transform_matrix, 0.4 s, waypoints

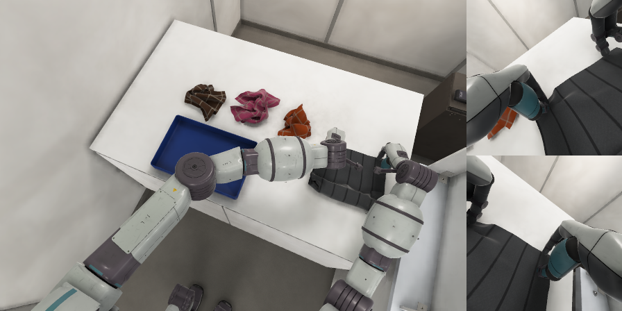R 960 -415 833, 2 1 -100, 99 13 2, 18, tips 21 31 153, 23 85 155, 9 55 92. L 933 -214 825, 3 1 -100, -100 -8 -3, 0, tips 20 -49 151, 26 -61 153, 9 -55 78. Base. Camera 404 -83 1847, 30 20 -93, 45 -89 -4
right matrix: -0.128 0.992 0.024 0.960 0.992 0.128 0.010 -0.415 0.007 0.025 -1.000 0.833; gripper: 0.018; thumb: 0.021 0.031 0.153; index: 0.023 0.085 0.155; middle: 0.009 0.055 0.092
left matrix: 0.082 -0.996 0.025 0.933 -0.997 -0.082 0.008 -0.214 -0.006 -0.026 -1.000 0.825; gripper: 0.000; thumb: 0.020 -0.049 0.151; index: 0.026 -0.061 0.153; middle: 0.009 -0.055 0.078
base: 0.000 0.000 0.000

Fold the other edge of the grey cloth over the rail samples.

right matrix: -0.128 0.992 0.024 0.963 0.992 0.127 0.010 -0.414 0.007 0.025 -1.000 0.825; thumb: 0.021 0.032 0.153; middle: 0.009 0.055 0.093
left matrix: 0.082 -0.996 0.015 0.933 -0.997 -0.082 0.005 -0.214 -0.004 -0.015 -1.000 0.821; thumb: 0.026 -0.081 0.136; index: 0.032 -0.031 0.136
